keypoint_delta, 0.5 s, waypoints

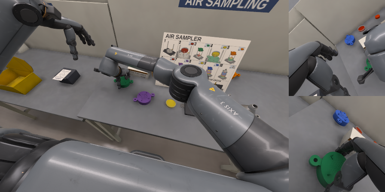R -143 478 469, 1 100 0, 34 -1 94, 96, tips 16 -13 122, 29 102 125, 6 107 124, -13 40 67. L -266 224 411, 0 100 0, -21 0 -98, 96, tips 17 13 122, 29 -106 123, 6 -107 125, -18 -107 121. Base. Camera 500, 0 81 58, 100 0 0

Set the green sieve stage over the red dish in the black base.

R500500500502499505498499494t500505502i500497500m500493500r500500500 L500499500 B500500500
